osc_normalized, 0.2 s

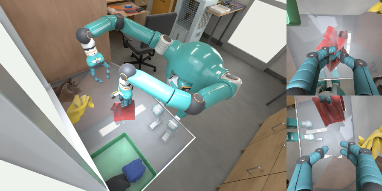R 533 -285 999, -8 39 -92, 98 -13 -14, 30, tips 0 -24 146, 12 23 147, -12 23 147. L 536 -104 951, 3 -6 -100, -14 -99 6, 0, tips 0 11 144, 12 -3 146, -12 -2 146. Base. Camera 814 227 1574, -50 -38 -78, -71 69 12

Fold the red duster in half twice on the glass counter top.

[0.000, 0.000, 0.000, 0.000, 0.000, 0.000, 0.52, 0.000, 0.000, 0.000, 0.000, 0.000, 0.000, 0.000, 0.000, 0.000, -0.059, -0.012, 0.059, -0.032, 0.010, 0.013, 1.00, 0.000, 0.000, 0.000, 0.000, 0.000, 0.000, 0.000, 0.000, 0.000, 0.000, 0.000, 0.000]
